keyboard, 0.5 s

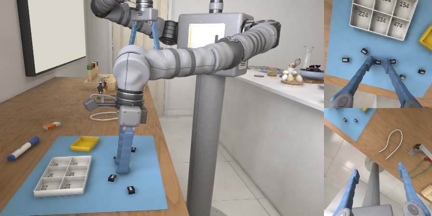R -70 51 955, 0 100 0, -82 0 57, 124. L -90 310 549, -10 99 -3, -26 0 97, 33. Camera 326, 1 28 96, 100 -4 0

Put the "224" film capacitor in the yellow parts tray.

L> x16
